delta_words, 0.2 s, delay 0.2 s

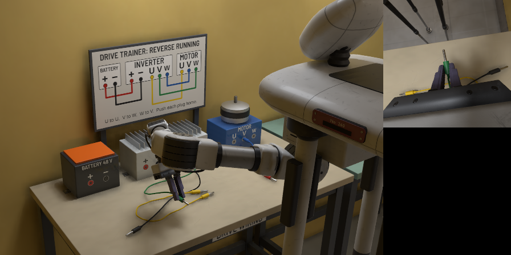R -29 846 1415, 31 87 -39, -77 0 -63, 12. Base. Camera 942, 1 39 92, 100 -1 0

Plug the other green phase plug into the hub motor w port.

R right 70 up 35 away 93 ccw 32 close 12
